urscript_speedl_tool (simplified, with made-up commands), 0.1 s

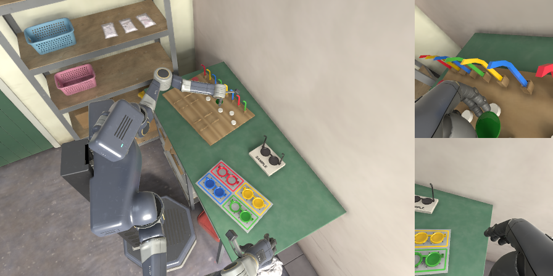R 162 966 197, -9 92 38, 95 -3 32, 96, tips 15 -12 123, 21 106 124, 4 106 125, -13 107 122, -28 104 102. L 76 1208 1079, 0 100 0, 4 0 -100, 42, tips 15 -18 125, 24 -74 126, 7 -75 126, -10 -41 63, -21 -39 58. Base. Camera 1274, 0 83 55, 100 0 0

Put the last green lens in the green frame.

right: speedl(in_tool([0.000, 0.000, 0.000, 0.00, 0.00, 0.00]), a=5)
right: rq_move(0)
right: set_thumb([0.000, 0.000, 0.000])
right: set_index([0.000, 0.000, 0.000])
right: set_middle([0.000, 0.000, 0.000])
right: set_ring([0.000, 0.000, 0.000])
right: set_little([0.000, 0.000, 0.000])
left: speedl(in_tool([0.023, 0.227, -0.005, 0.01, 0.00, 0.39]), a=5)
left: rq_move(153)
left: set_thumb([0.000, 0.000, 0.000])
left: set_index([0.000, 0.000, 0.000])
left: set_middle([0.000, 0.000, 0.000])
left: set_ring([0.000, 0.000, 0.000])
left: set_little([0.000, 0.000, 0.000])
set_base([0.000, 0.000, 0.00])
